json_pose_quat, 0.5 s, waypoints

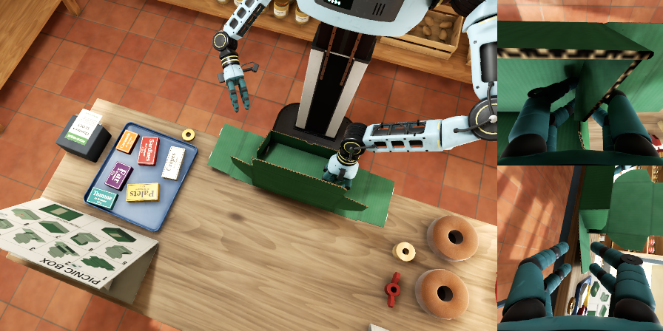R 251 -257 908, 78 55 -31, 26 18 95, 30, tips 18 -24 132, 19 22 131, -19 22 131, -19 -22 132. L 404 113 883, 27 1 -96, -1 100 0, 0, tips 18 4 130, 19 -9 130, -19 -6 129, -19 8 132. Base. Camera 797 9 1960, -31 -15 -94, -35 94 -3
{"right": {"position": [0.251, -0.257, 0.908], "rotation": [0.270, 0.375, 0.717, 0.521], "gripper": 0.030, "thumb": [0.018, -0.024, 0.132], "index": [0.019, 0.022, 0.131], "middle": [-0.019, 0.022, 0.131], "ring": [-0.019, -0.022, 0.132]}, "left": {"position": [0.404, 0.113, 0.883], "rotation": [0.135, -0.004, 0.991, 0.002], "gripper": 0.000, "thumb": [0.018, 0.004, 0.130], "index": [0.019, -0.009, 0.130], "middle": [-0.019, -0.006, 0.129], "ring": [-0.019, 0.008, 0.132]}, "base": [0.000, 0.000, 0.000]}

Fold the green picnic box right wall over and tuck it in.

{"right": {"position": [0.297, -0.275, 0.837], "rotation": [0.368, 0.409, 0.619, 0.561], "gripper": 0.053, "thumb": [0.019, -0.035, 0.132], "index": [0.019, 0.034, 0.131], "middle": [-0.019, 0.034, 0.131], "ring": [-0.019, -0.034, 0.131]}, "left": {"position": [0.405, 0.126, 0.891], "rotation": [0.139, -0.004, 0.990, 0.002], "thumb": [0.018, -0.010, 0.123], "index": [0.019, 0.013, 0.119], "middle": [-0.019, 0.013, 0.119], "ring": [-0.019, -0.016, 0.118]}}
